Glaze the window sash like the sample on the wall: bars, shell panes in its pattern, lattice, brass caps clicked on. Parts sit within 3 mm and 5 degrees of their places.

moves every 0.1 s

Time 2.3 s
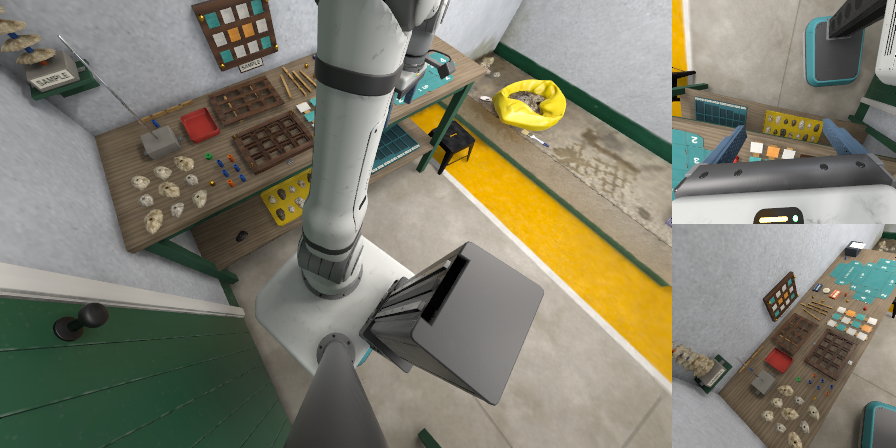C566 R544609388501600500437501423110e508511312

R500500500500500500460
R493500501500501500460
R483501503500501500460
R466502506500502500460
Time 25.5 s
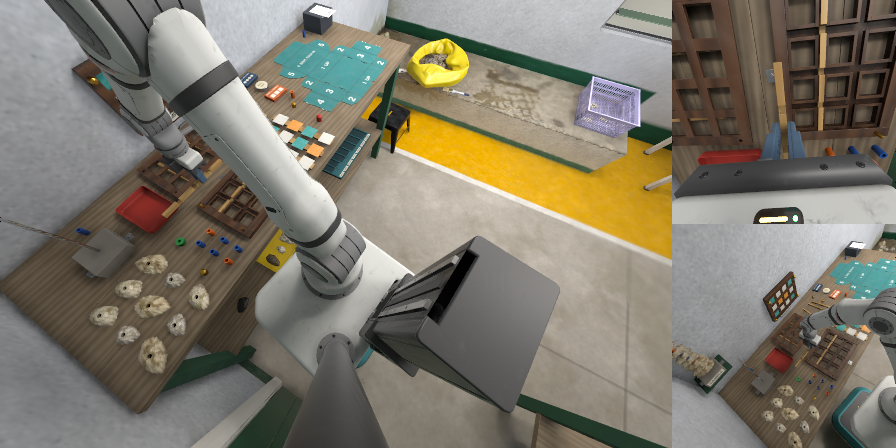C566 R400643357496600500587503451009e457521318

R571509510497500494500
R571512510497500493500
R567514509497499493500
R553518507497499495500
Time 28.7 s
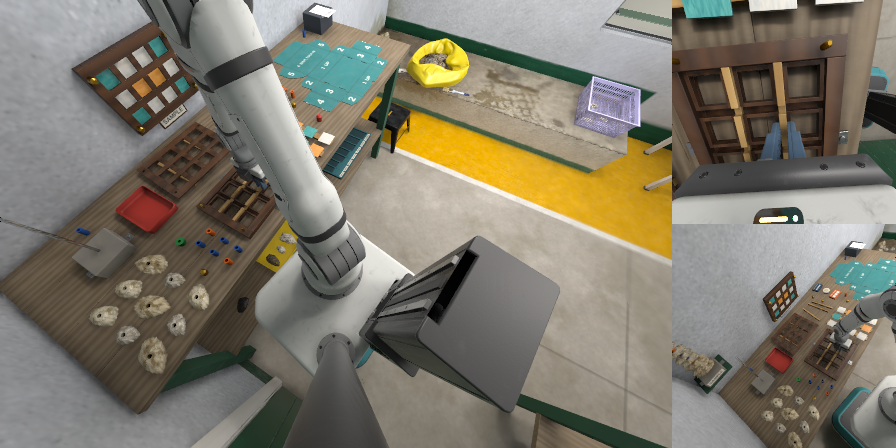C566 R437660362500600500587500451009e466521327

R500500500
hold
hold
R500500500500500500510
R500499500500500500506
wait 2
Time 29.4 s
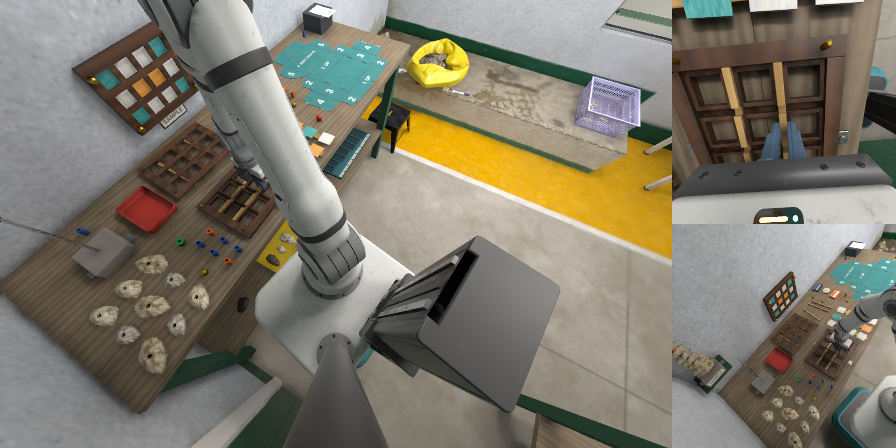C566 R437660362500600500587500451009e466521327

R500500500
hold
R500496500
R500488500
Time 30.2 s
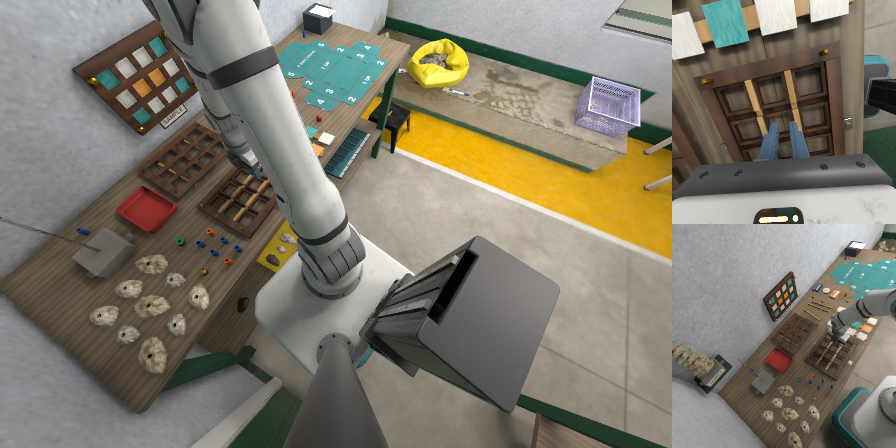C566 R433651370500600500576500436015e469518324

R473491545499534500500
R471494548500536500500
R472494548500536500500
R472494547500536500500
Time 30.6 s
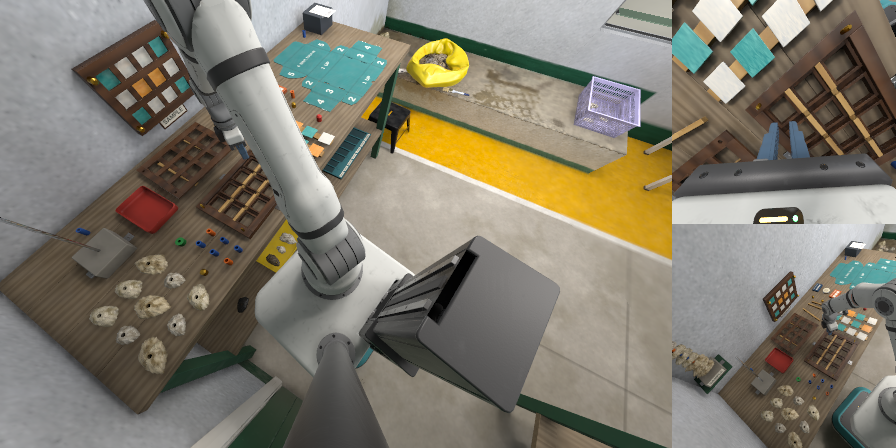C566 R422648389500600500536500407015e463525333

R472494546500536501500
R472494546501536500500
R473494545501536500500
R474494544501536500500
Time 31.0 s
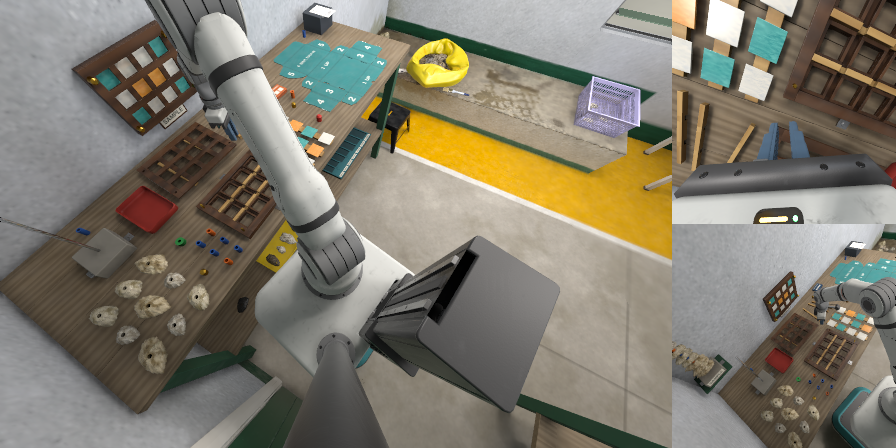C566 R411645407500600500487500401015e457534343

R474495544500536500500
R474494543500536500500
R475496541500533500500
R477497537501528501500
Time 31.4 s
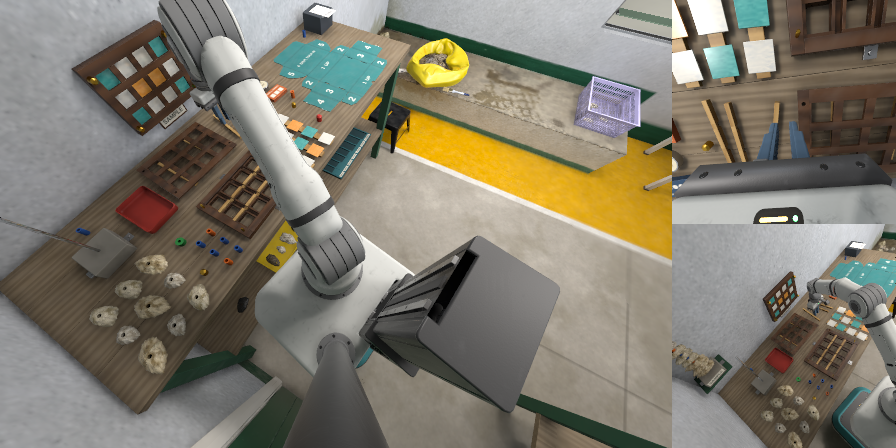C566 R401643424500600500443500418015e451547353

R483499529501519501500
R489500519501510500500
R495501509
hold
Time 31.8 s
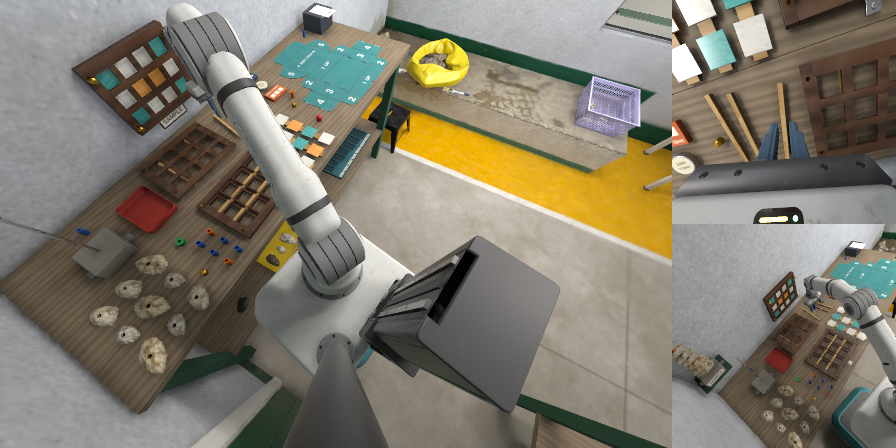C566 R397644431500600500433500426015e448556358

hold
R500499500
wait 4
R503506498
R506513496
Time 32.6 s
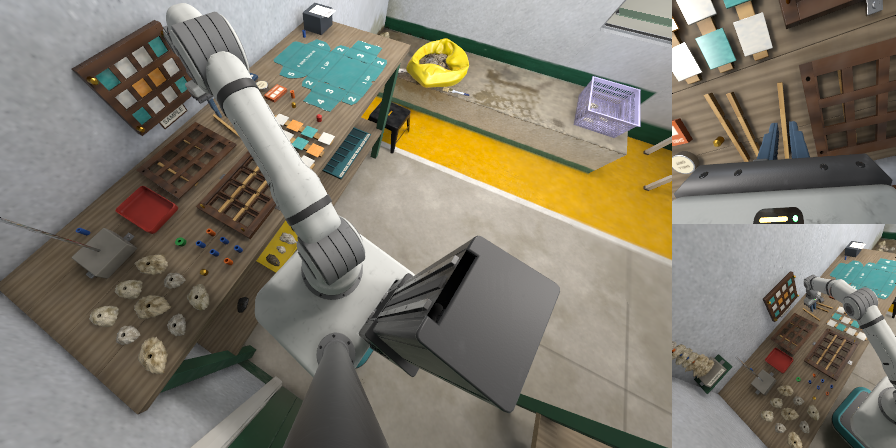C566 R397644430500600501433500426015e448556358

R510524493
R512531492
R510534493
R506530497
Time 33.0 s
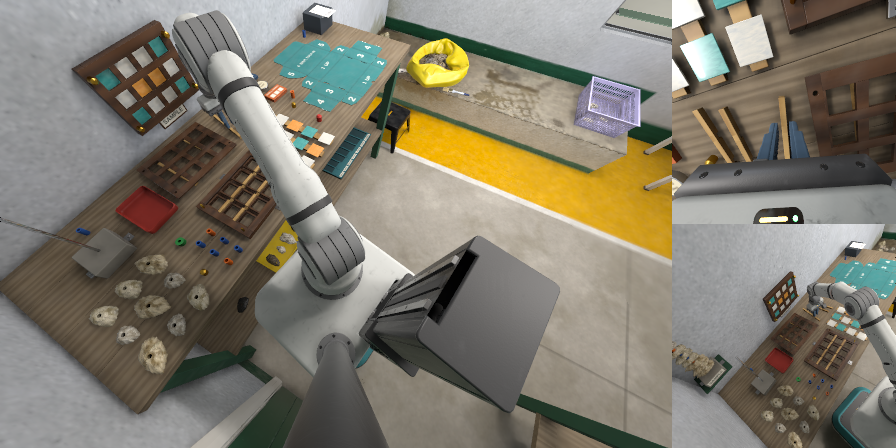C566 R401655428500600501433500426015e449556359

R502521499
R501512500
R500505500
hold
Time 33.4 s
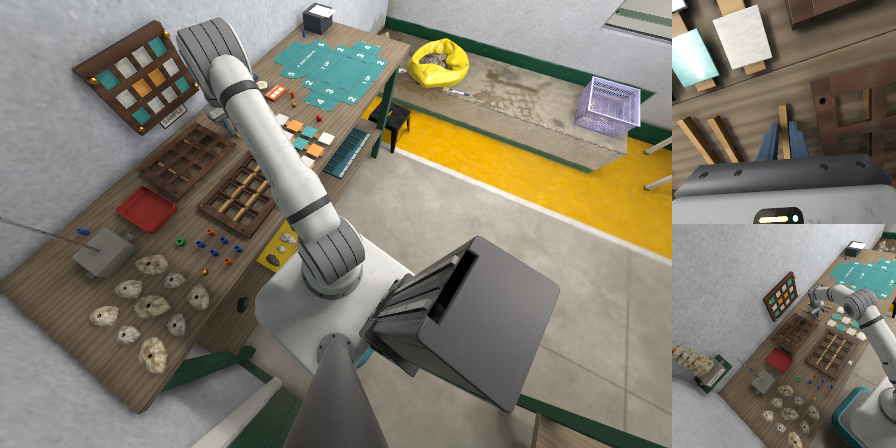C566 R402662428500600501433500426015e448559360

hold
R500499500500500500485
hold
hold
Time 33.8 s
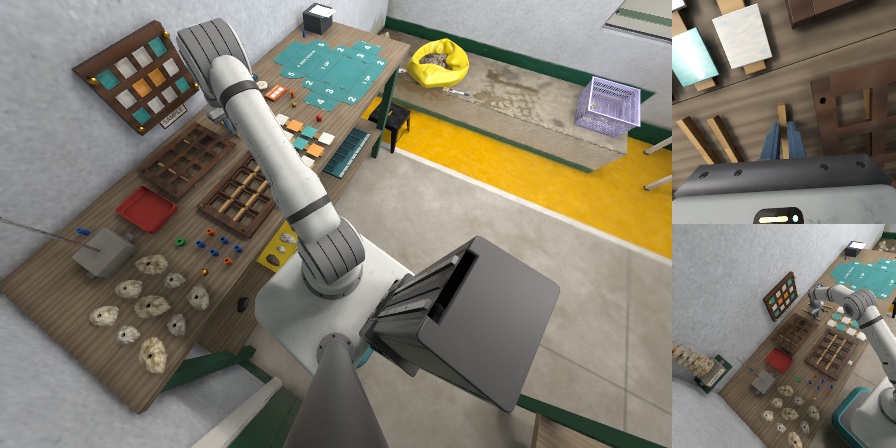C566 R402662428500600501433500426010e448559360

hold
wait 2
R501491499
R501481498
R503469492500499501500
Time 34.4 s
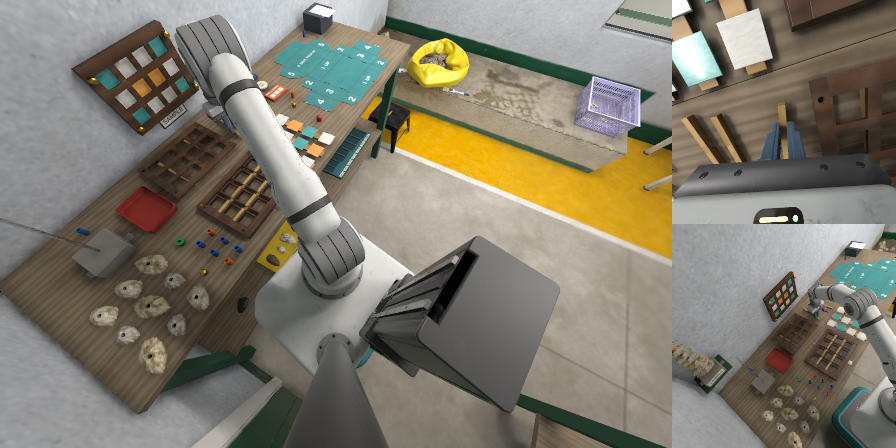C566 R402658427500600501433500426009e449557359

R506465483
R512470465499498501500
R517480448498496501500
R521488437498495502500
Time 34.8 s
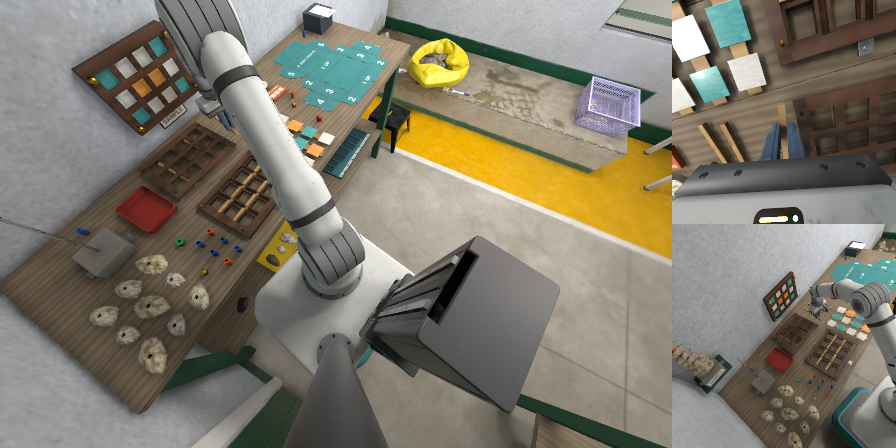C566 R406647415498600500436499424009e453542350

R522490434498495502500
R522492433498495502500
R522494433498495501500
R522498432498495501500
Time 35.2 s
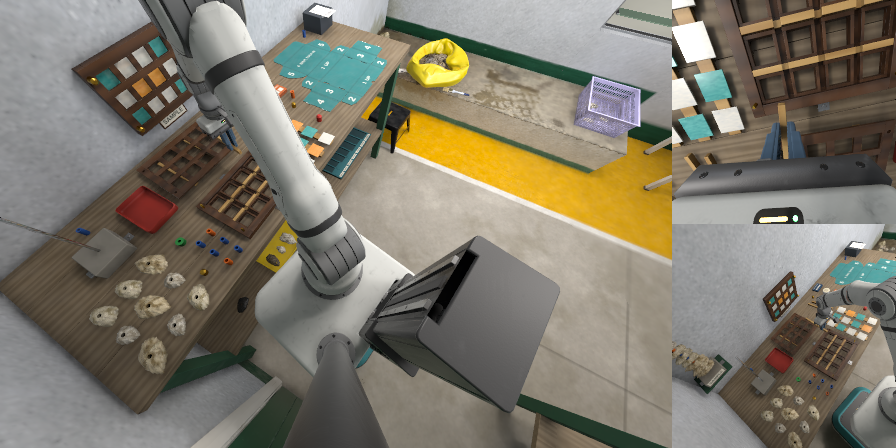C566 R414644388495600498441496419009e461526334

R523502432498495501500
R523506433498495502500
R522507434498495502500
R522508434497496502500
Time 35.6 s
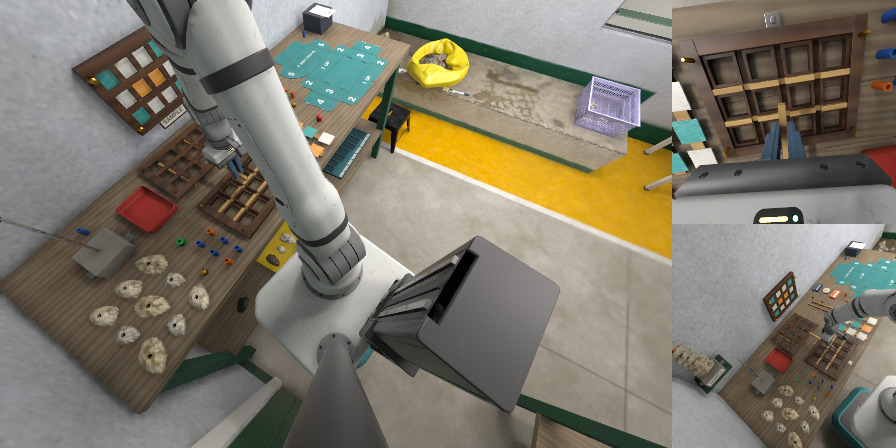C566 R422646365493600496446493416009e468517320

R521509437498496501500
R517514450498496501500
R512518465
R506518483
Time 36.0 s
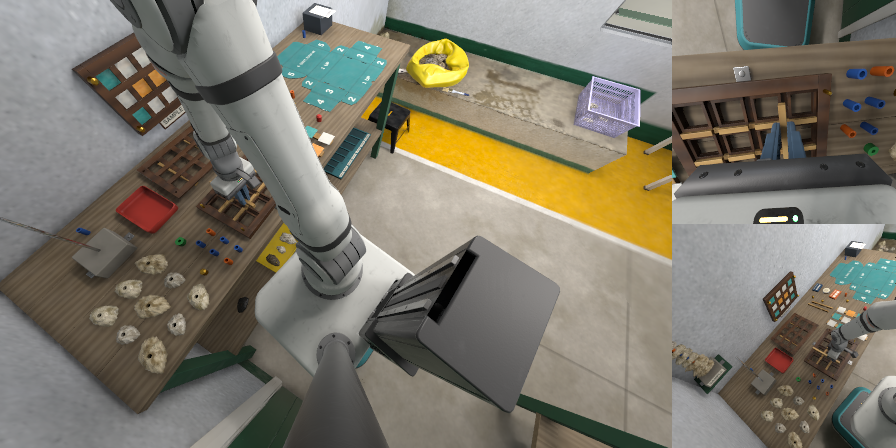C566 R430651341492599493451490413009e471514313

R502514494
R500508500
hold
hold
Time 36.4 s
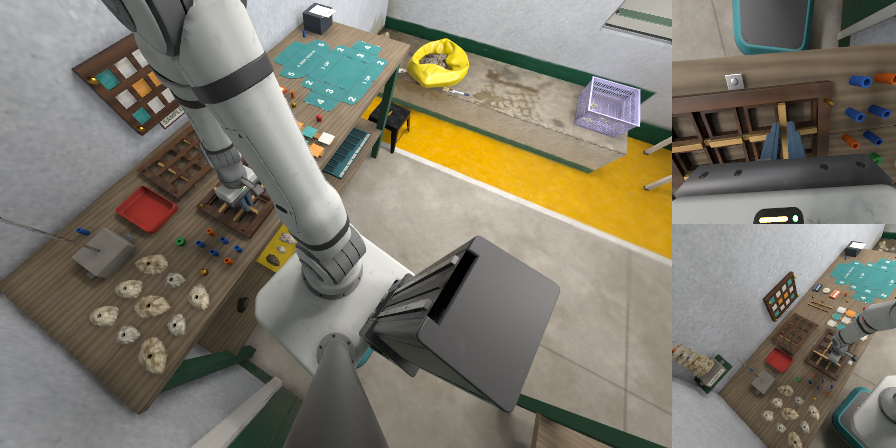C566 R430655339492599492451490413009e468515314

hold
hold
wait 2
R499500500
hold
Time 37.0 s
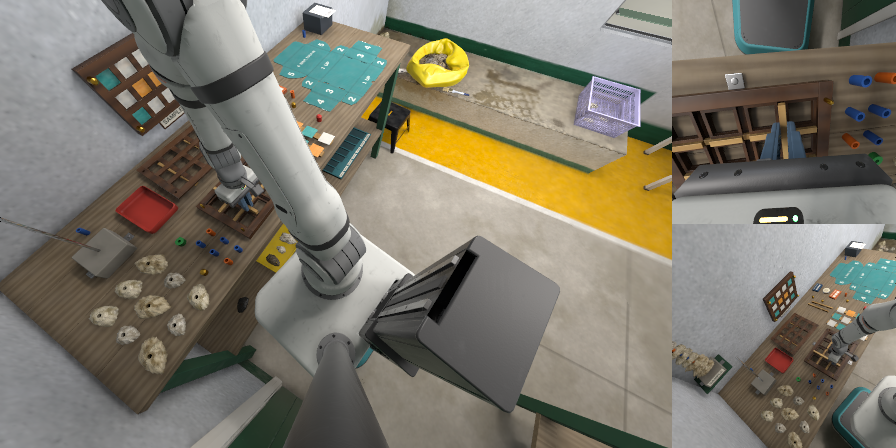C566 R430655339492599493451490413009e468515314

R498501500
R498503500
R499505500
R501506500
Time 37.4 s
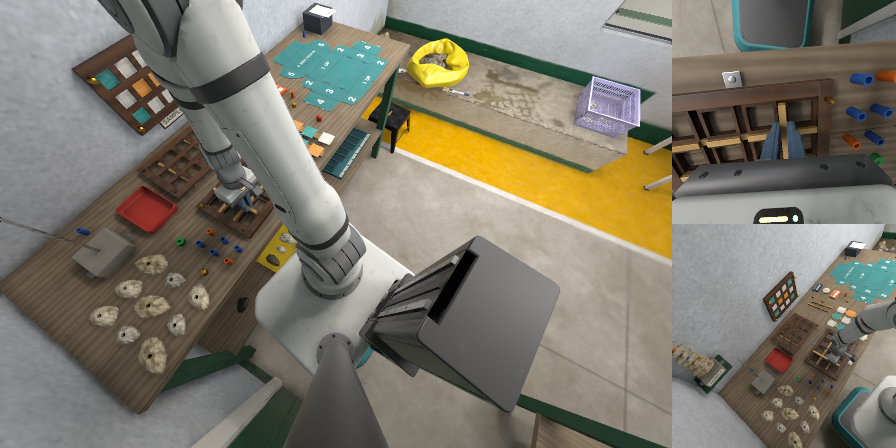C566 R430657339492599493451490413009e467516315

R502505499
R502503499500500499500
R502502499499500498500
R501503500499500498500
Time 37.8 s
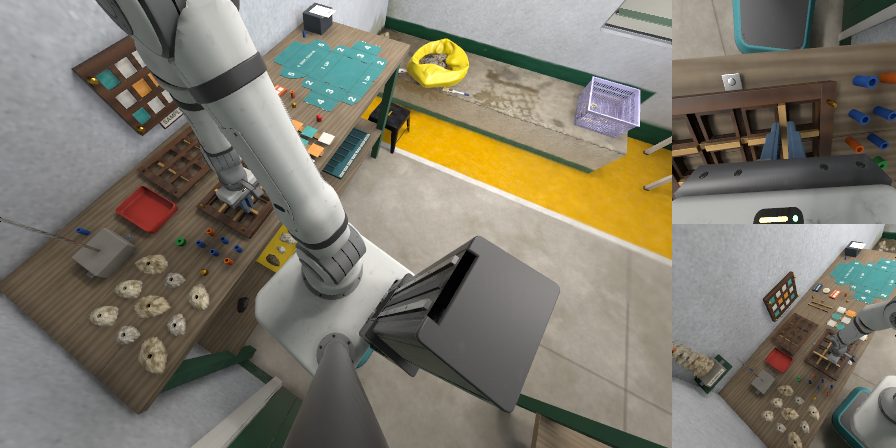C566 R430658339493599492451490413009e466517316

R501503501
R502502502500500499500
R501501501502500498500
R501501500505500496500
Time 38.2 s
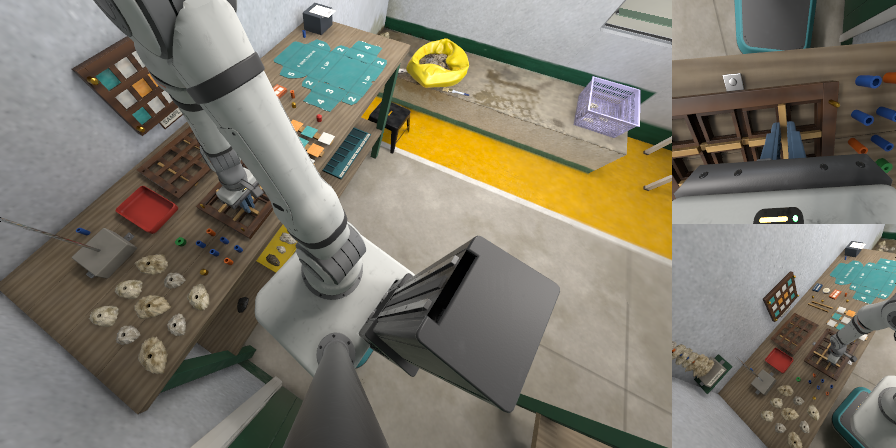C566 R430659340496600493451492413009e465517317

R500502500507500496500
R500503500506500497500
R499503500
R499502500501500499500
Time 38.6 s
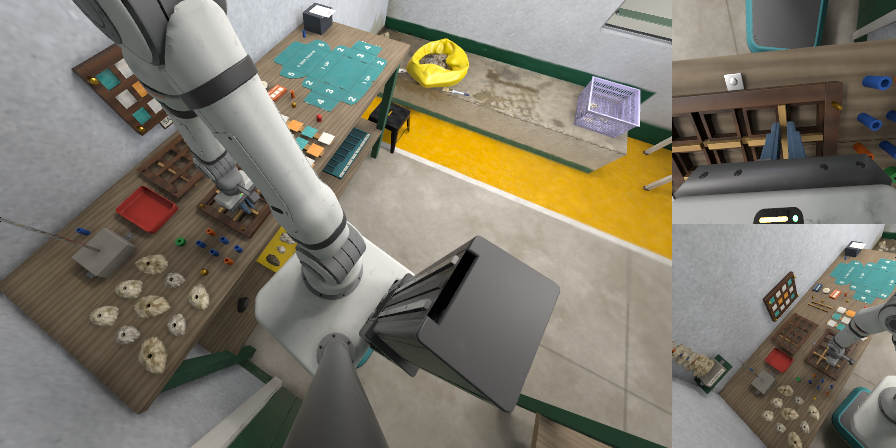C566 R430660340499600500451500413009e463517315

hold
hold
hold
R500500500500500500510
R500500500500500500506
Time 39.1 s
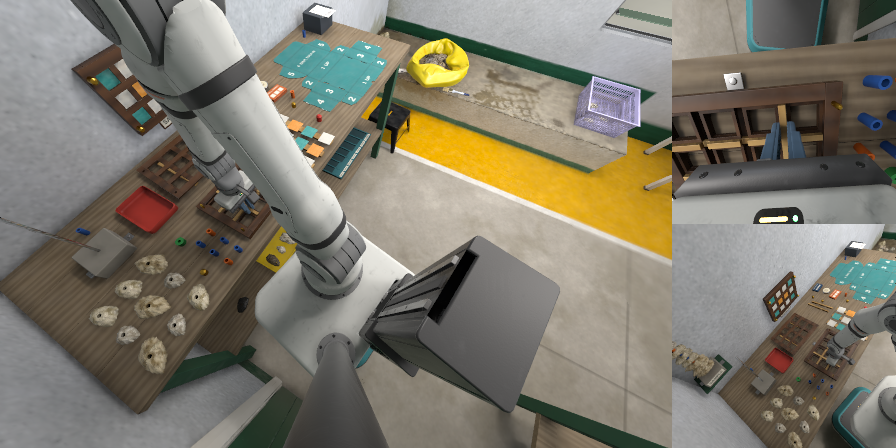C566 R430660340500600500451500413009e462518315

hold
hold
R500495500
R500488500
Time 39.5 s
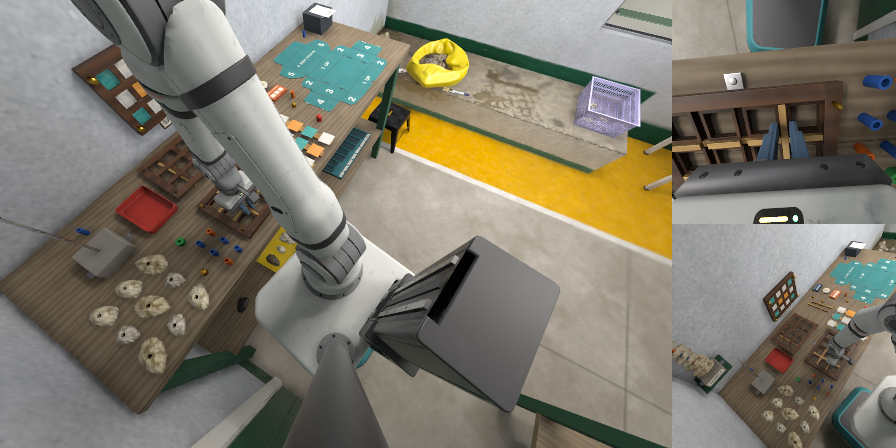C566 R430659340500600500451500413015e463517315

R499481508
R497476521
R493478538
R489485552
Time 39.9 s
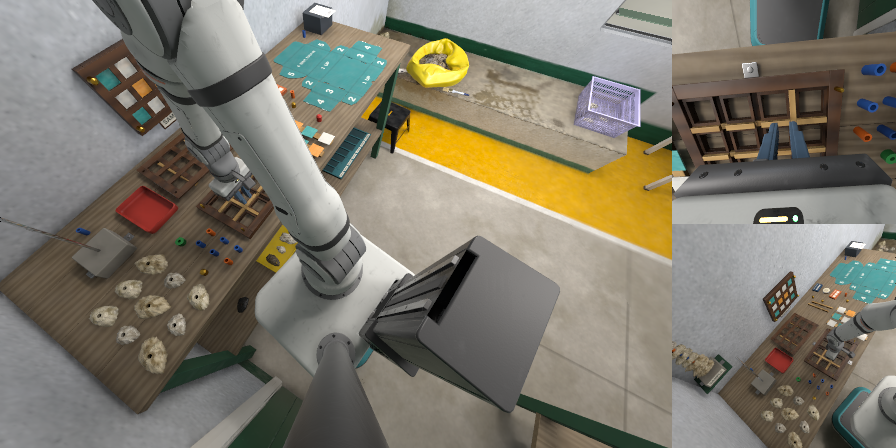C566 R429651347499600500451500413015e468515314

R488491561
R487493565
R488493565
R488493564
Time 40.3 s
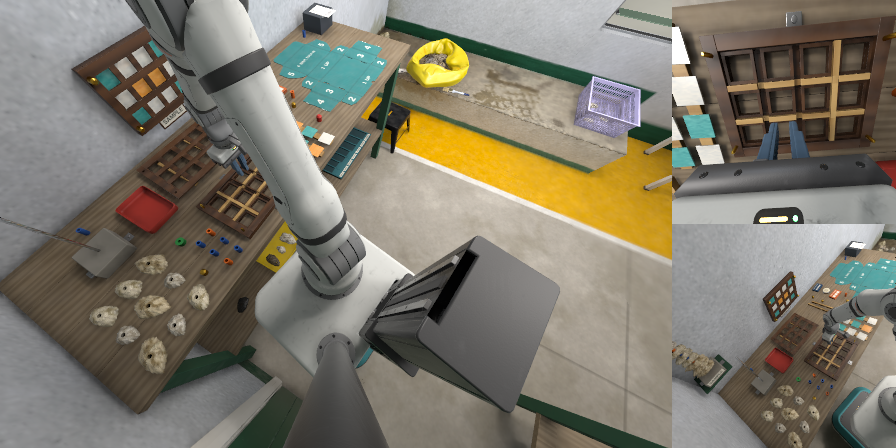C566 R424648372500600500451500413015e465520325

R488494565
R488494565
R488495565
R487495564
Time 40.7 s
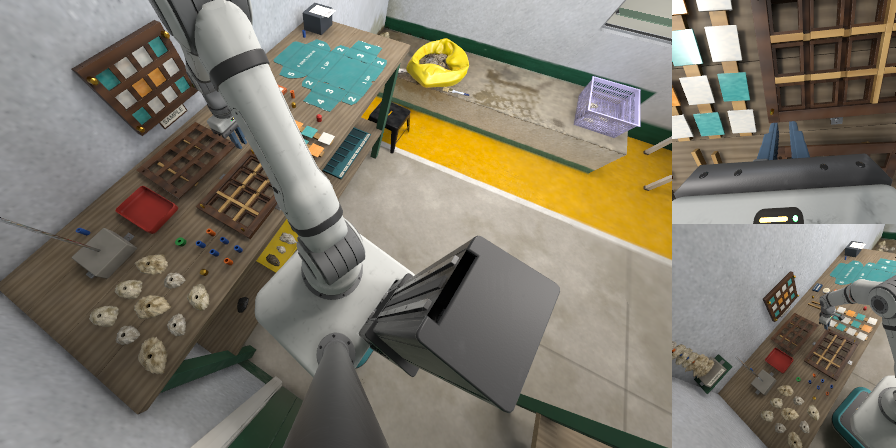C566 R420645398500600500451500413015e462529339

R487496564
R488497565
R488497565
R488497565
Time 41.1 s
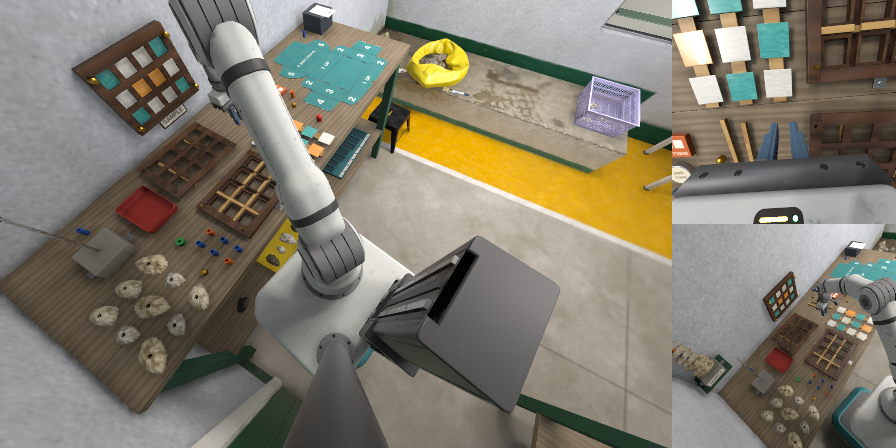C566 R415644424500600500451500413015e458543353

R488497561
R489499555
R491500541
R495501525
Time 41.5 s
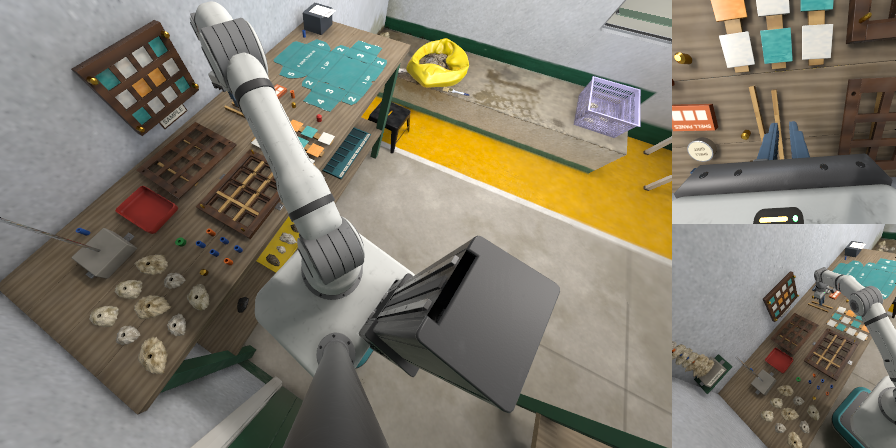C566 R411643445500600499451500413015e454563366

R498501511
R499500504
hold
hold
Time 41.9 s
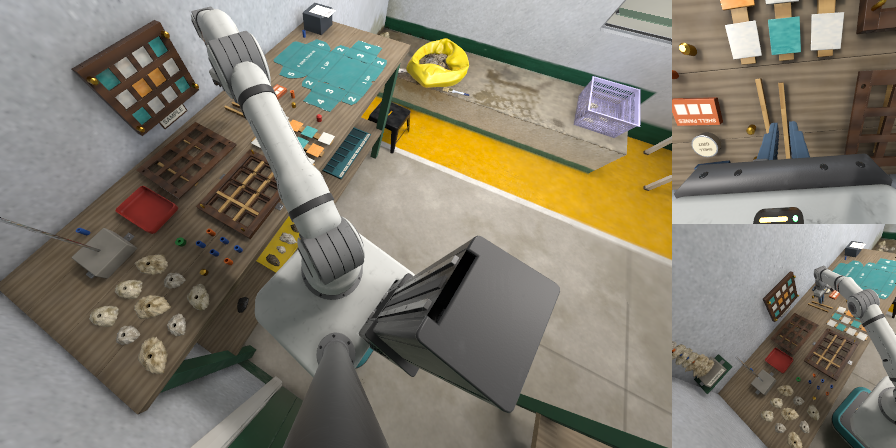C566 R410644449500600500450500413015e454567368

hold
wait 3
R503506498
R507513496
R511524494
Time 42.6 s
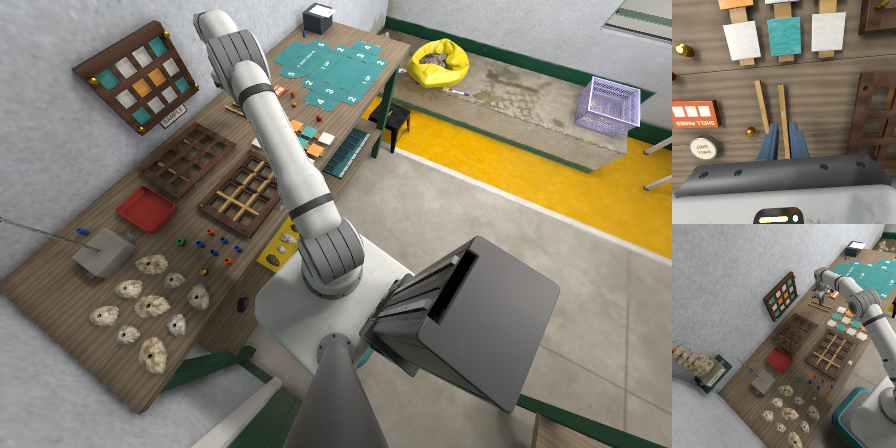C566 R412646448500600500450500413015e454566368

R513530494
R510533495
R506530497
R502522499
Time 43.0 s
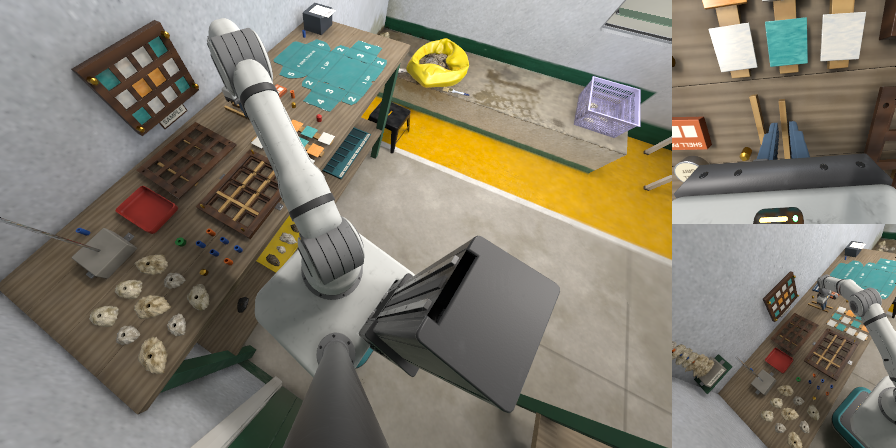C566 R415658446500600500451500413015e455566369

R501513500
hold
hold
R500500500
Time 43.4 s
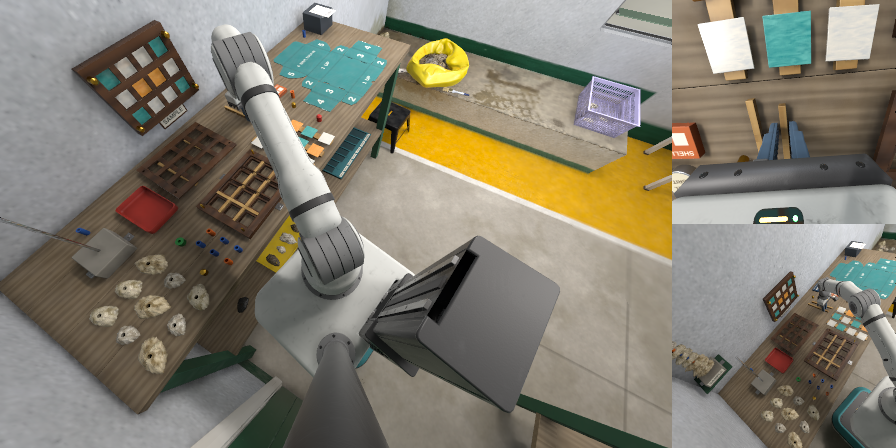C566 R415662446500600500451500413015e455568370

R500500500500500500485
hold
hold
hold
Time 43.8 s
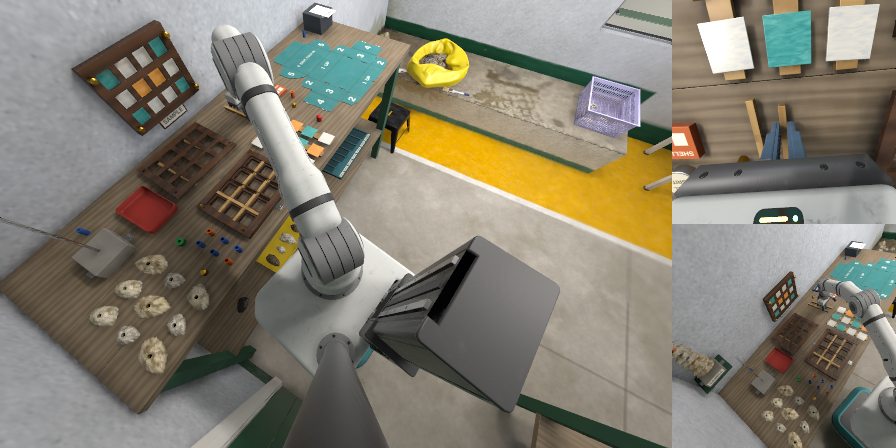C566 R415662446500600500451500413009e455568370

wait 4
R500491500
R501481498
R502469492500500501500
R505465481
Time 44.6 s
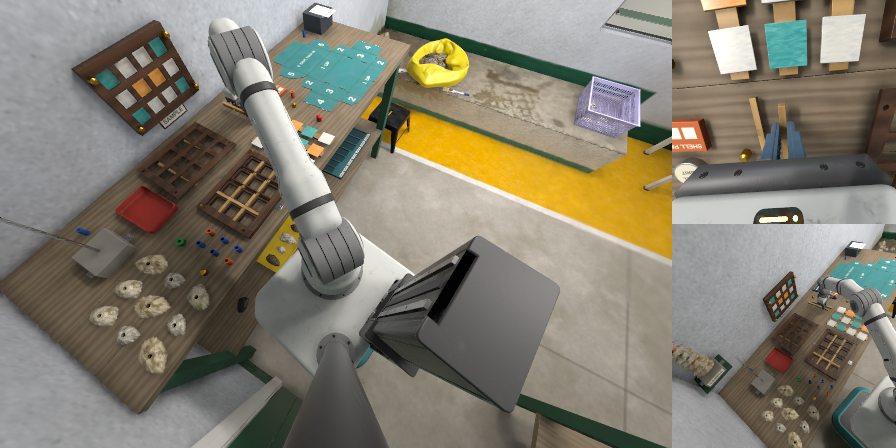C566 R416655445500600500451500413009e456563368

R509470462499500501500
R514480444499500501500
R517487433498500501500
R517490430498500501500
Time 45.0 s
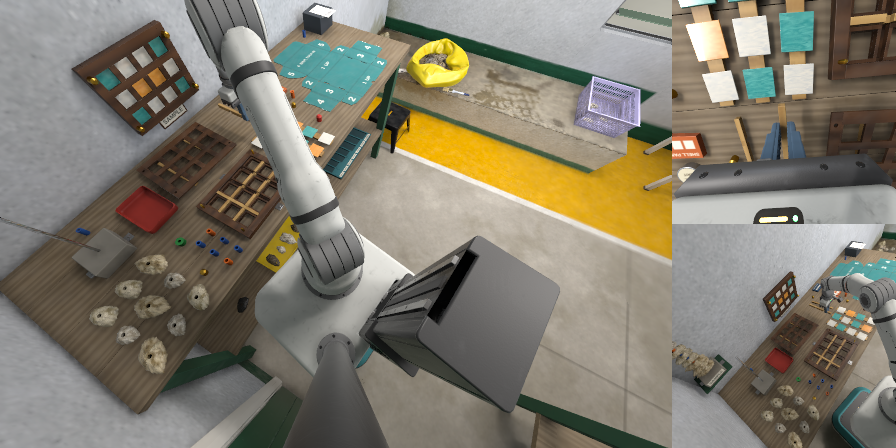C566 R420646426498600500451499413009e461542355

R517492429497500502500
R517494429
R518497429498499502500
R517502429498499501500
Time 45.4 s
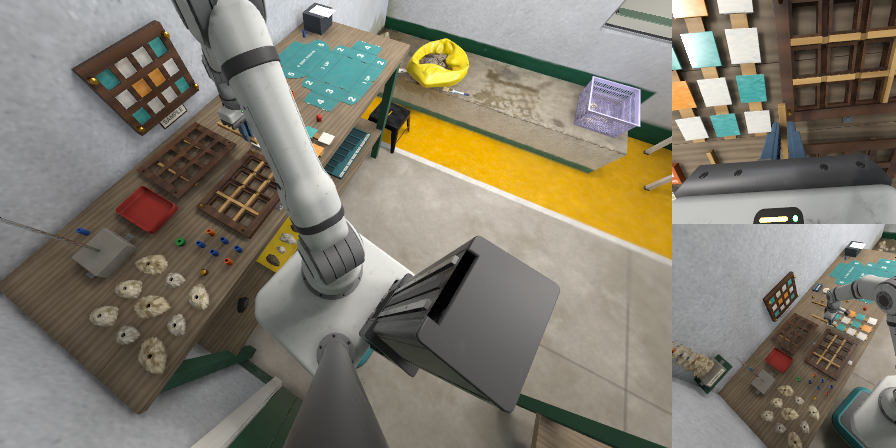C566 R426644401496600498451496413009e467526338

R517506430497500501500
R517507430497500501500
R517508431497500502500
R516509433
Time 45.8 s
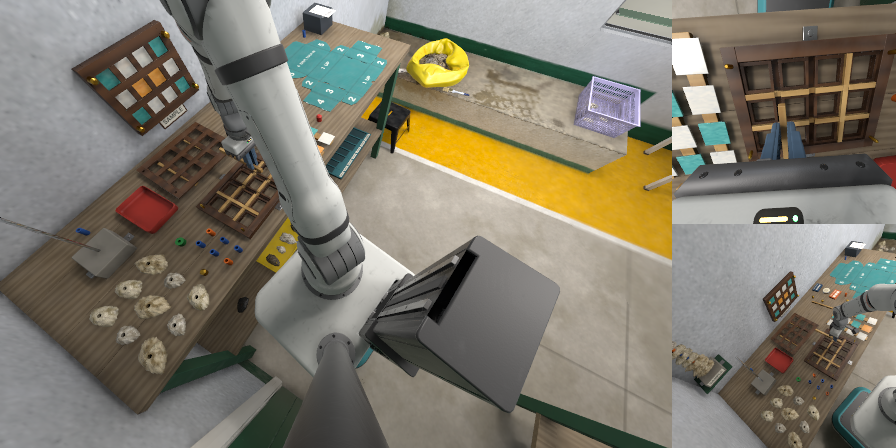C566 R434647370493600495451492413009e472517324

R513514447498500501500
R509518463
R505519482
R502515493
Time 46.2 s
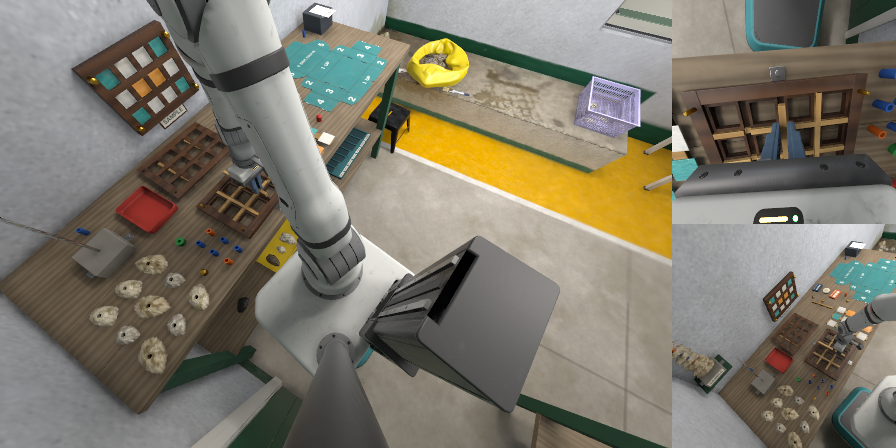C566 R437653353492599493451490413009e472516319

R500508499
hold
hold
hold
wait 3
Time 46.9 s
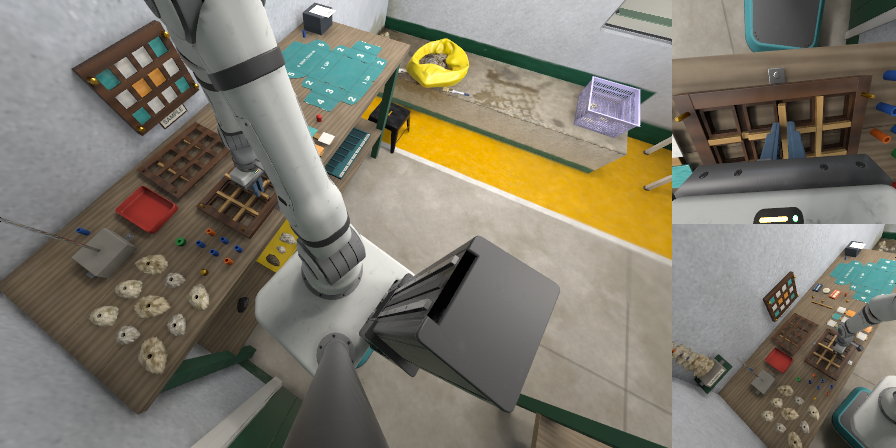C566 R437655353492599493451490413009e471516321

R500502500500500501500
R501504500
R502505500
R502505500
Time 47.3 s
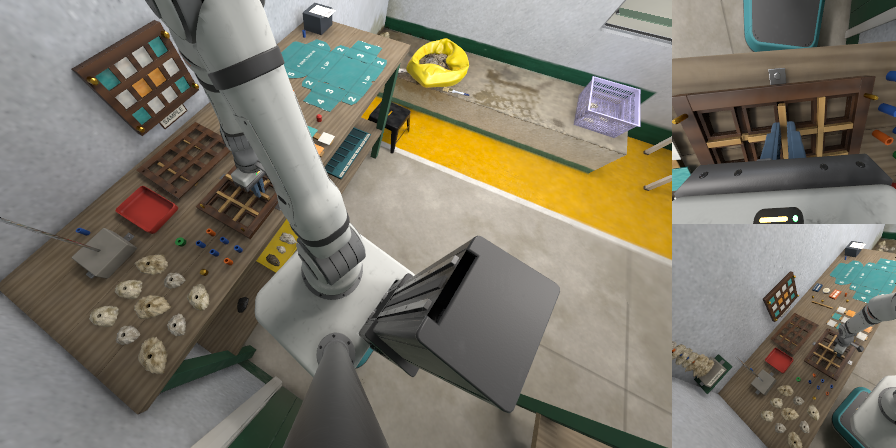C566 R438657353491599493452489413009e471517322

R502505499500500499500
R502504499
R501503499499500498500
R501503500
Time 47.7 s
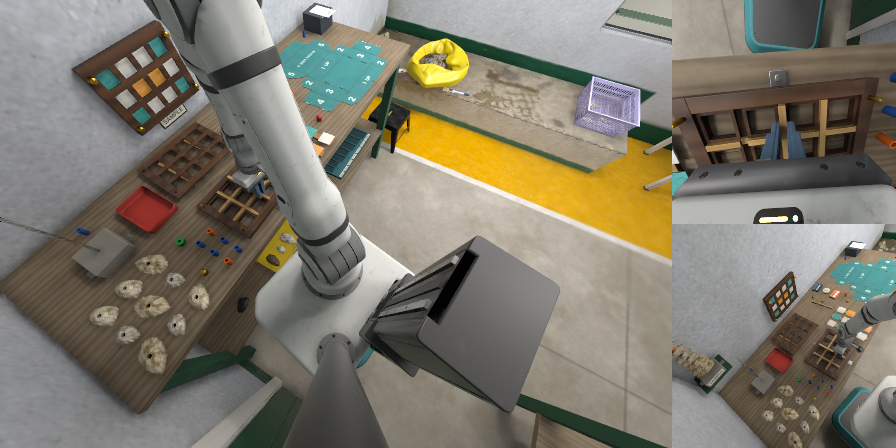C566 R438658353493599492451490413009e470518323

R501503501499500498500
R502502501
R501501501502500498500
R501501501505500497500
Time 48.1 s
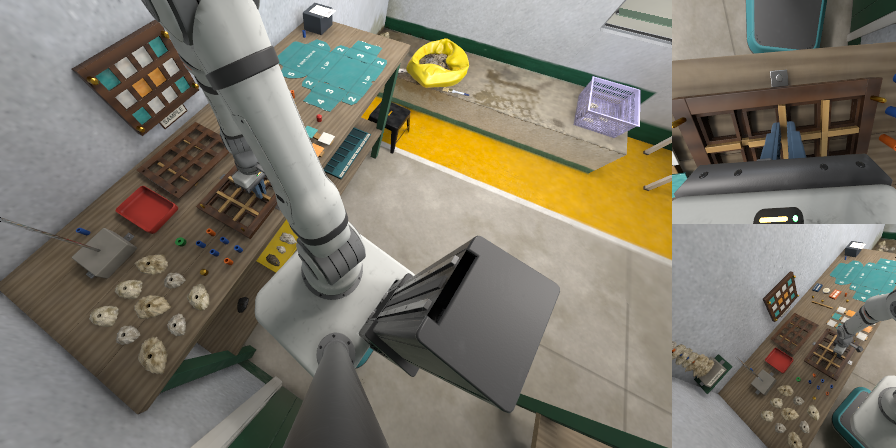C566 R438659353495600493451492413009e469518324

R500502500507500496500
R500503500506500496500
R500502500504500498500
R500501500
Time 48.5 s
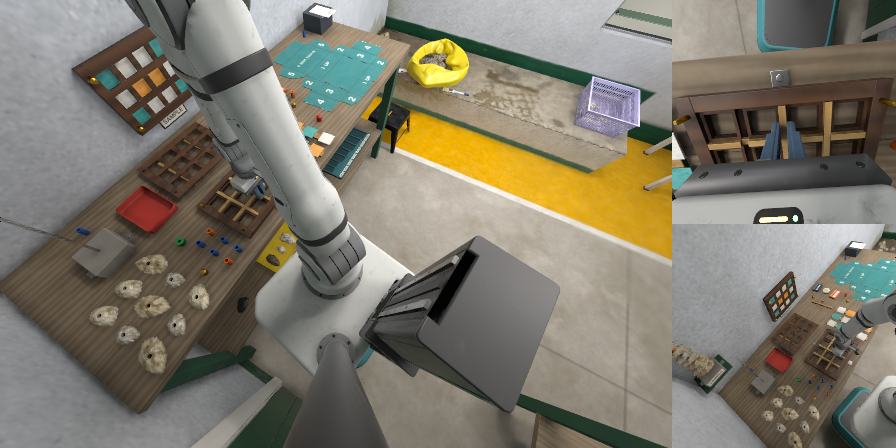C566 R438660353499600500451500413009e467518322

hold
hold
R500500500500500500510
R500500500500500500506
hold
